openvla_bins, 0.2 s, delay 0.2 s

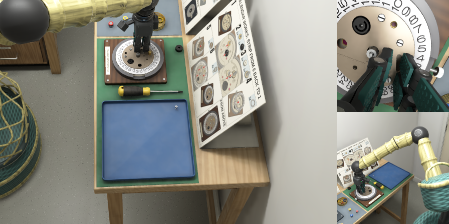R -92 -229 1715, -9 53 84, -15 -84 51, 13. Camera 1396, 7 -53 -85

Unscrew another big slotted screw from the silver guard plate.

129 122 121 126 141 149 30
